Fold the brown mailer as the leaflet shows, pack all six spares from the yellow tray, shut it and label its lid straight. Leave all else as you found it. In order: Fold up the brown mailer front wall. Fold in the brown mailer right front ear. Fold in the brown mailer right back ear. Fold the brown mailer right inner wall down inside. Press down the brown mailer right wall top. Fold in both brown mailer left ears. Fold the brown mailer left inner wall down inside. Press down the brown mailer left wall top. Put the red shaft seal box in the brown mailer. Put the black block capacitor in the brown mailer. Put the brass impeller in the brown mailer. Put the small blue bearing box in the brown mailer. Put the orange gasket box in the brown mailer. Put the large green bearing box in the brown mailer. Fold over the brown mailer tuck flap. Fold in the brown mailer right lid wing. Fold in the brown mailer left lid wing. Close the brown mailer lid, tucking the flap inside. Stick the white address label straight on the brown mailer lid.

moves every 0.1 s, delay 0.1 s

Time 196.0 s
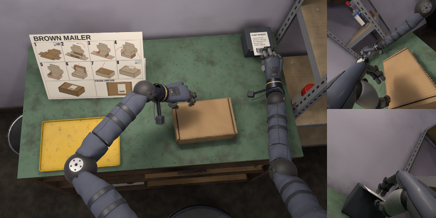C569 R611798427495547588497412547011t515533624i524558626m507559625r490540566l479539560e608780297 L522778360517598505406518473035t515479624i524428625m506428625r490460566l479461559e442732291

Rt500504500i500494500m500495500
Rt500504500i500495500m500495500
Rt500505500i500495500m500495500
Rt500503500i499499500m500496500
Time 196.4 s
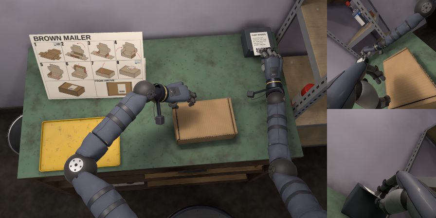C569 R611798427495547588497412547002t515537625i524554626m507554626r490540566l479539560e608780297 L522778360517598505406518473035t515479624i524428625m506428625r490460566l479461559e442732291

Rt500504498i499497498m499498498r500500499l500500499
Rt500506497i499496498r500500497l501500497
R501499500
R501493498501500500500i499497499r500500497l501500497
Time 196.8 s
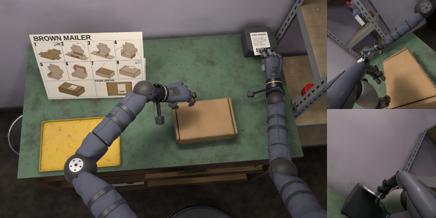C569 R611797427495547588497412547000t515538624i524553625m506553625r490540564l479539558e608780297 L522778360517598505406518473035t515479624i524428625m506428625r490460566l479461559e442732291

R500487496502500500500t500504499r500500497l500500498
R500481495504500500500
R500479495506500500500i499497499r500501498l500501498
R500487498r500501498
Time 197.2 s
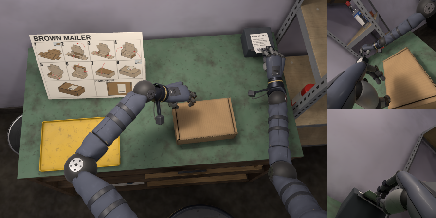C569 R611790426495542591497409542000t515540624i524552625m506553624r490540561l479539555e608783295 L522778360517598505406518473035t515479624i524428625m506428625r490460566l479461559e442732291

R500496500
Rr499501499l500501499
Ri500498499
R501497499
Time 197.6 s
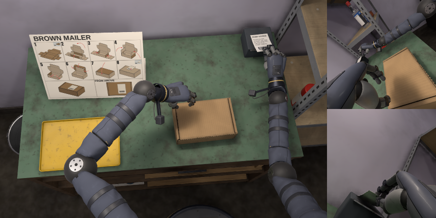C569 R611789426495541591497409541000t515540624i523551625m506553624r490542559l478541554e608783294 L522778361517598505406518473035t515479624i524428625m506428625r490460566l479461559e442732291

R501485494498500500500
R502472489496500500500
R501466486496500500500
R497468481495500500500
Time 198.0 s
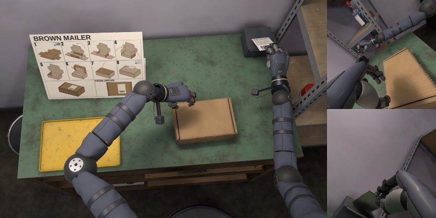C569 R612781423495544589497410544000t515540624i524551625m506553624r490542559l478541553e613786291 L522778361517598505406518473035t515479624i524428625m506428625r490460566l479461559e442732291

R480479468492501499500e554501482
R464490454489501498500e541502479
R455494448487501498500e526503482
R455492447487501498500
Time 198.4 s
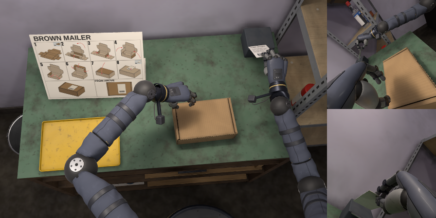C569 R599773404498558582497418558000t515540624i524551625m506553624r490542559l478541553e636787282 L522778360517598505406518473035t515479624i524428625m506428625r490460566l479461559e442732291

R457493448487501497500
R458492449487501497500
R457492449487502497500
R457492449489501498500e473508501
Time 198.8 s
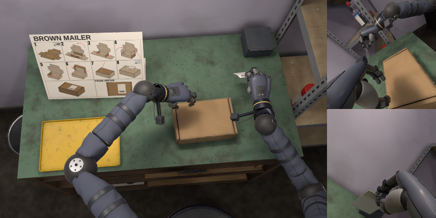C569 R580771381502572569495431572000t515540624i524551625m506553624r490542559l478541553e632791279 L522778360517598505406518473035t515479624i524428625m506428625r490460566l479461559e442732291

R455497451496499500500e474511492
R454502453504497501500e475516480
R452506454510495503500e478519469
R454510457515495505500e489516467
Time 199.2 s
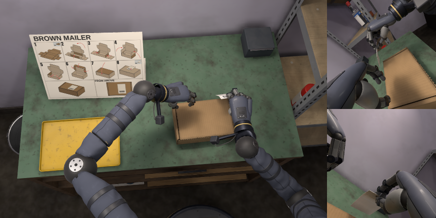C569 R560772359498570571493429570000t515540624i524551625m506553624r490542559l478541553e622797271 L522778360517598505406518473035t515479624i524428625m506428625r490460566l479461559e442732291

R467518465521496505500e503513463
R482525472524497504500e511511460
R493527480520498502500t499502499
R498526488514498501500
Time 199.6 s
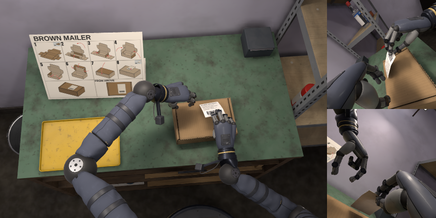C569 R550780347491545589495411545000t515540624i524551625m506553624r490542559l478541553e625802256 L522778360517598505406518473035t515479624i524428625m506428625r490460566l479461559e442732291

R500523494
R500518497501500500500
R501510499499500500500m500499500
R501503500499500500500
